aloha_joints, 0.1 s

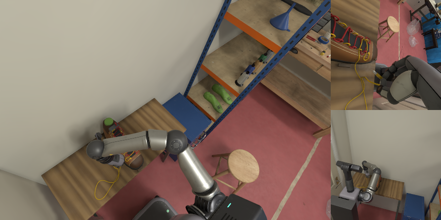R joints 119 8 60 77 131 97 4, 471 11 184, 11 24 -97, -64 -73 -25, 0, tips 15 32 91, 16 46 92, 5 38 54, -8 35 49. Torso joints 783. Base. Camera 251 88 1043, 27 -46 -84, -68 -71 17
[2.077, 0.147, 1.043, 1.339, 2.286, 1.692, 0.078, 0.00, 0.015, 0.032, 0.091, 0.016, 0.046, 0.092, 0.005, 0.038, 0.054, -0.008, 0.035, 0.049, 0.783, 0.000, 0.000, 0.000]

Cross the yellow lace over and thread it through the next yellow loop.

[2.062, 0.442, 1.038, 1.469, 2.353, 1.484, 0.316, 0.00, 0.015, 0.036, 0.089, 0.017, 0.042, 0.090, 0.005, 0.038, 0.054, -0.008, 0.035, 0.048, 0.784, 0.000, 0.000, 0.000]
